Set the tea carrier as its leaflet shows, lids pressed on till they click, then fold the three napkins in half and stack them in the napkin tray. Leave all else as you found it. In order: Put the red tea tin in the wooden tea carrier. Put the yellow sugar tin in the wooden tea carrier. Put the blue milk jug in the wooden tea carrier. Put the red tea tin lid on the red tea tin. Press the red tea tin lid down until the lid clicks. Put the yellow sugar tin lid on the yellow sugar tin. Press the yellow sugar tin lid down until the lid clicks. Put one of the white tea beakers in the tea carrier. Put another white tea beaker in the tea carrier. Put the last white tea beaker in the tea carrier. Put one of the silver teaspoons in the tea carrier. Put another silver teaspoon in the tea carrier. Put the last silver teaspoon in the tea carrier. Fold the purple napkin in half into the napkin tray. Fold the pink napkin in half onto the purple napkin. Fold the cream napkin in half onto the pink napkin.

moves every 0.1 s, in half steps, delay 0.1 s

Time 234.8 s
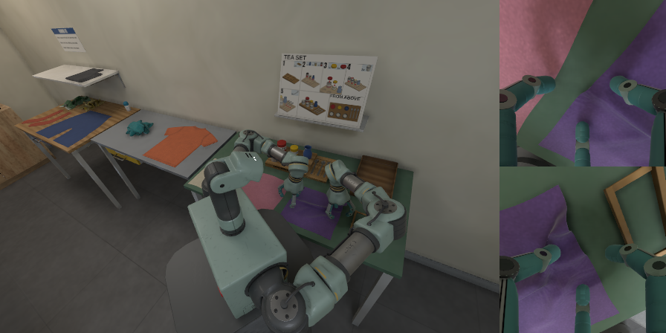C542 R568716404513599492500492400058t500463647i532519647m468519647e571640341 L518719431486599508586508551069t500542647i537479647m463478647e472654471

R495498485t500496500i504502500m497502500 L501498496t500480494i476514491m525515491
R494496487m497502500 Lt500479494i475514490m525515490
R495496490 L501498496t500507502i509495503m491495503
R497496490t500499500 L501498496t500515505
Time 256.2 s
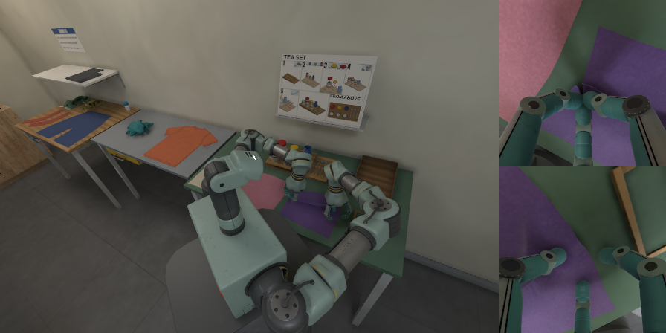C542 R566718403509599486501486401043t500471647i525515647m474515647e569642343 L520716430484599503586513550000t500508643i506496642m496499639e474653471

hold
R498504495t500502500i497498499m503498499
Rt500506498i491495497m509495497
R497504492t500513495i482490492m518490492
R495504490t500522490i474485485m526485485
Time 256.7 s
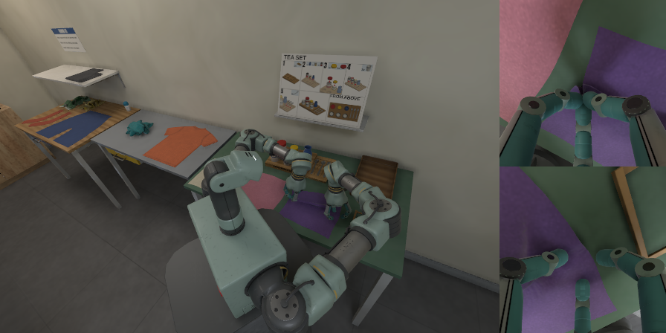C542 R565719403509599486501486401032t500475645i520512645m480512645e569642343 L520716430484599503586513550000t500508643i506496642m496499639e474653471

Rt500519491i477487486m522487486
R497496492t500490506i513507508m487507508
R496496494t500487508i514510509m486510509
R496496494m487509508
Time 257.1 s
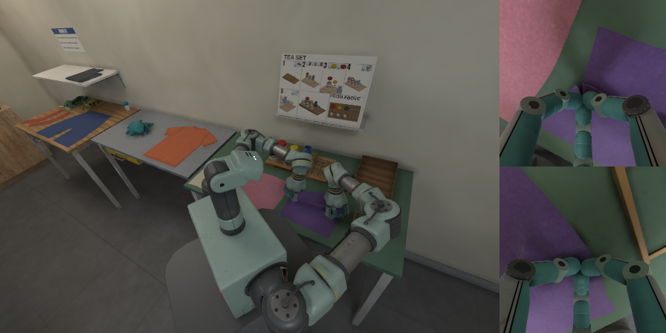C542 R565719402509599486501485401011t500484643i511505642m489505642e570642343 L520716430484599503586513550000t500508643i506496642m496499639e474653471

R496498494t500497502i504503502m496503502
R496500494t500498502 L499498497
R496502494t500498501
hold
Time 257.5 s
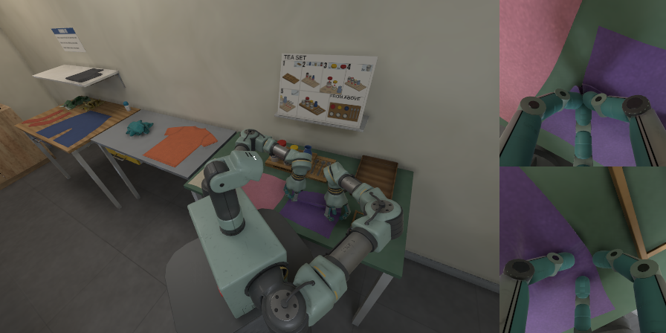C542 R565719401509599486500486401026t500481646i519511646m481511646e570642342 L520716430484599503586513550000t500508643i506496642m496499639e474653471

Rt500497501
Rt500496501
Rt500496502
hold
Rt500495502
R494502493t500495502
R491502490 L498496495
R490502487
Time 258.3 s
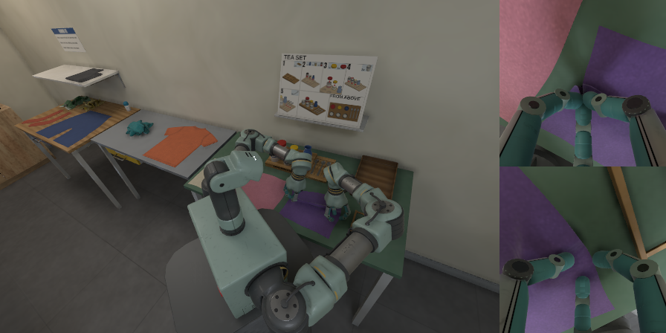C542 R565719401510599486500486401026t500480645i518511646m481511646e570642342 L520716430484599503586513550000t500508643i506496642m496499639e474653471

R488502487t500496502 L497496492
R489504485 L497496492
R489504485t500501501i498499500m502499500 L497496492
R488504487t500507497i491495496m509495496 L496496494
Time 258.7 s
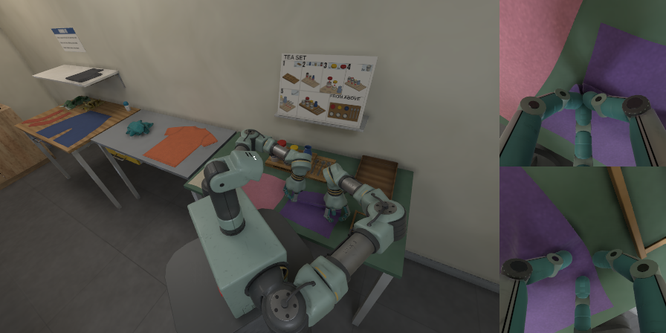C542 R564719399510599487500486401028t500477647i518511646m481511646e571641341 L519716429484599503586513550000t500508643i506496642m496499639e474653471

R488506487t500517492i481489489m520489489 L496496494
Rt500525486i472484480m528484480 L496496494
R494498493t500525484i472484476m528484476 L498496493
R493496495t500518489i476487481m523488481 L498496493
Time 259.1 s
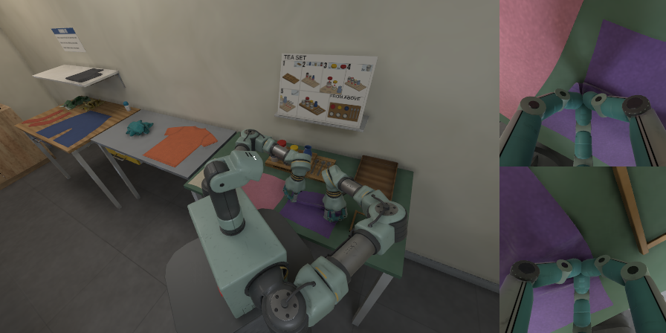C542 R562720398509599486501486401000t500492640i505502639m494502639e572642340 L519716429484599503586513550000t500508643i506496642m496499639e474653471

R493496495t500491507i508506508m492506508 L497496492
Rt500493506i507505507m494506507
R496498494t500496502i503503503m498503503 L496496494
R494498493t500511495i485492491m515492491 L496496494
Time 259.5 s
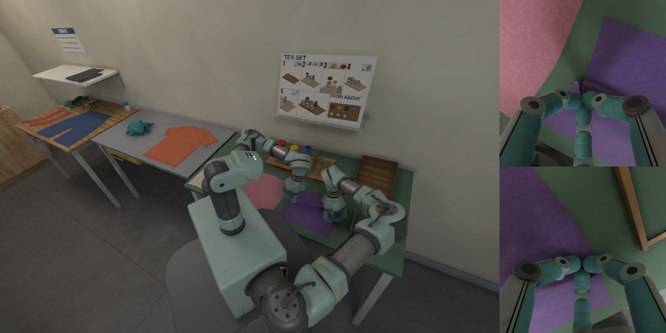C542 R562719397509599486501485401007t500488645i510505645m490505645e572642340 L518716428484599503586513550000t500508643i506496642m496499639e474653471

R494500493t500522487i471484477m528485478 L496496494
R493498495t500525483i470483471m530483472 L497496492
R493498495i471484473
R493498495t500496504i504503505m496503505 L497496492
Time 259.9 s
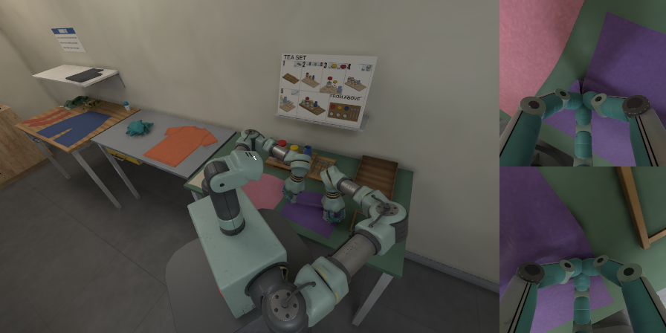C542 R561720397509599486501485401000t500493643i505502642m495502642e572642340 L518716427484599503586513550000t500508643i506496642m496499639e474653471

R493498495t500497504i502502505m498503505
Rt500499503i501501503m499502503 L496496494
Rt500502501i497498500m503499501 L498496495
Rt500503501i495497500 L498498495
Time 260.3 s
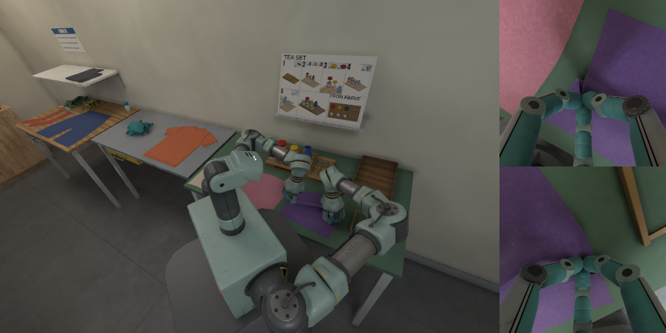C542 R560719397509599486500486401001t500492646i507504647m493504646e572642340 L518715427484599503586513550000t500508643i506496642m496499639e475653471

Rt500504501m504498500
Rt500505500i494496499m505497499
Rt500506499i493496498m506496499
Rt500509495i487492492m511493493
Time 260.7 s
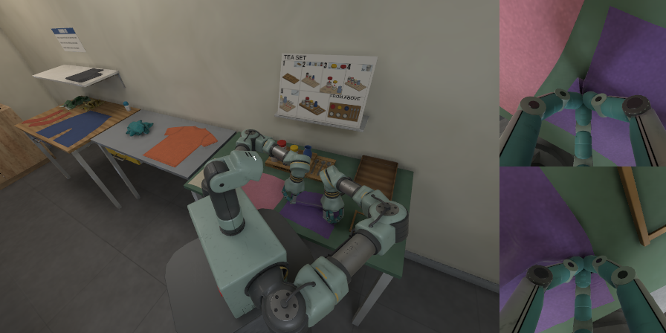C542 R560719397509599486501486401000t500493648i507504649m493504648e572641340 L517716426484599503586513550000t500508643i506496642m496499639e475653471

Rt500521487i472483478m526484479
R498502493t500532477i461477461m537478463
R498492495t500533474i459476456m539477458
R500484496t500530478i463478462m536479464
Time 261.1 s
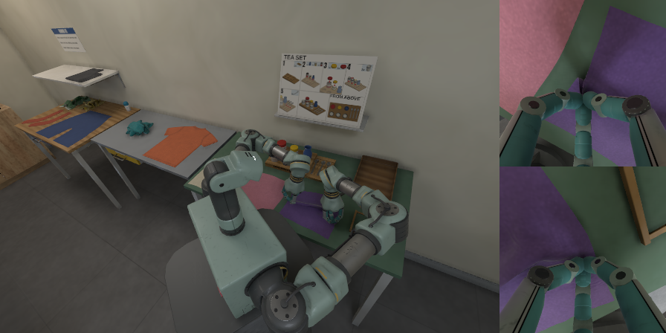C542 R560719397509599486501486401000t500495647i505504648m495503648e572641340 L517716426484599503586513550000t500508643i506496642m496499639e475653471

R500476496t500516488i478486480m522487481 L499496497
R499474497t500499497i497497494m503498495
R501478498t500490500i508504498m492504499
R503486499t500494500i505502499m495503500
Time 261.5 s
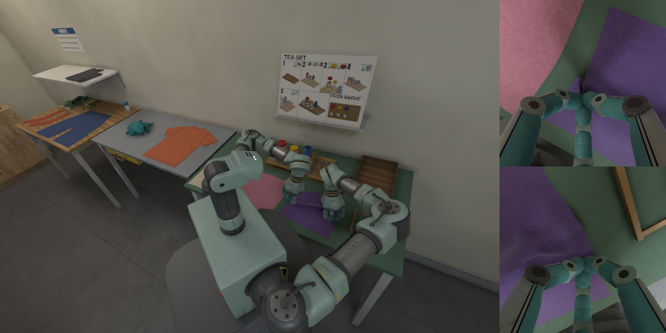C542 R560716396509599486501485401000t500493646i506504647m494504646e572639339 L517715426484599503586513550000t500508643i506496642m496499639e475653471

R505492498501500498500t500491501i508505501m492505501
Rt500493501i507504501m493504501
R505496498t500493500i506504500m494503500
Rt500494500i506503500m494503500
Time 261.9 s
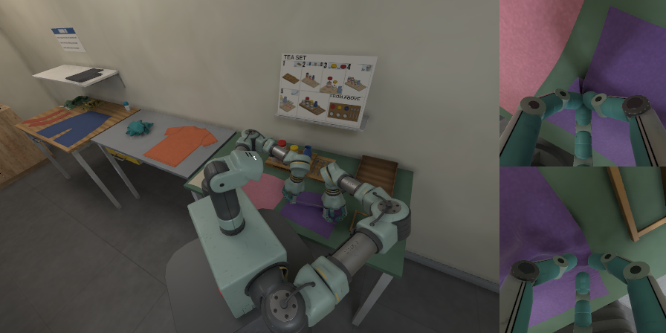C542 R561715396510598486501486401018t500482647i515509647m485509647e572638339 L517715426484599503586513550000t500508643i506496642m496499639e475653471

R505496498
Rt500495500i505503500m495503500
R505498498
R503498499503500499500t500495500i505503500m495503500
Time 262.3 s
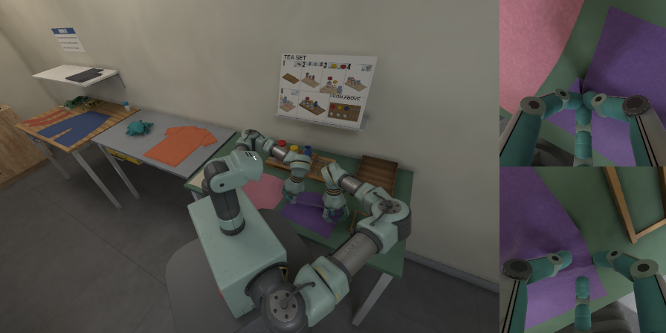C542 R561715397510598486501486401031t500476647i520512647m480512647e572638339 L517715426484599503586513550000t500508643i506496642m496499639e475653471

R504498500
R503496497t500495500i505503500m495503500
R503496497m497502500
R503496497t500495500i504502500m496503500
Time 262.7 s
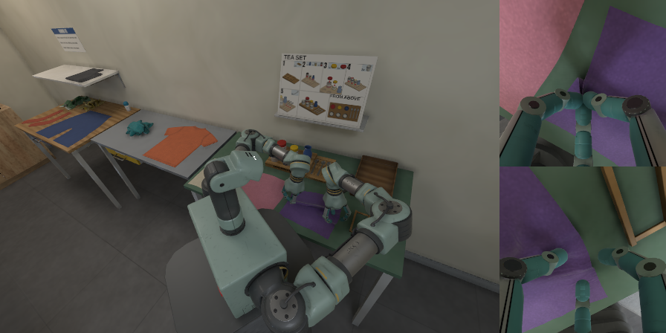C542 R562715397510599487501487401042t500471647i525515647m475514647e573638339 L517715426484599503586513550000t500508643i506496642m496499639e475653471

R505498498m497502500
R505498498t500495500i504502500m495503500
R505498498
Rt500495500i505503500m496502500
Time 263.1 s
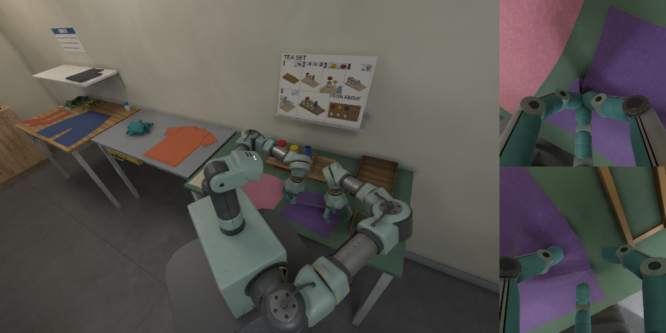C542 R563715397510599487501487401052t500466647i529517647m470517647e573638338 L517715426484599503586513550000t500508643i506496642m496499639e475653471

R503496497503500499500
R503496497t500495500i505503500m496502500
R504496500
R503500499
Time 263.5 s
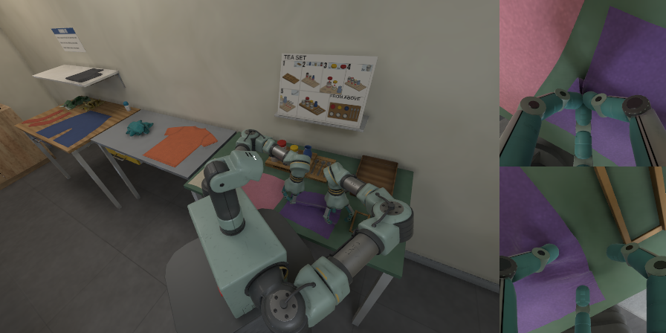C542 R564714397511599488500487401063t500460647i534520647m466519647e573638338 L517715426484599503586513550000t500508643i506496642m496499639e475653471

R501504498
R499510497
R499512497
R499512497
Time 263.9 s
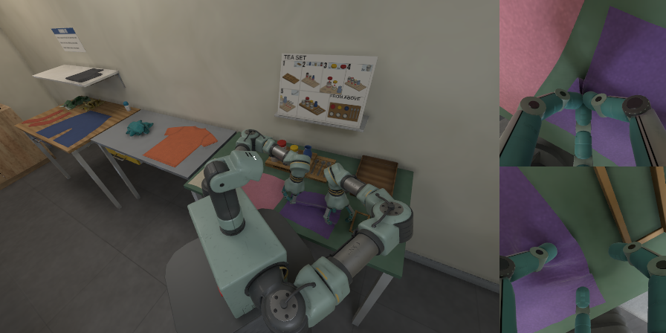C542 R564716397511599488500488401066t500459647i536520647m465520647e573639338 L517715426484599503586513550000t500508643i506496642m496499639e475653471

R499512497
R499510497
R499510497
hold
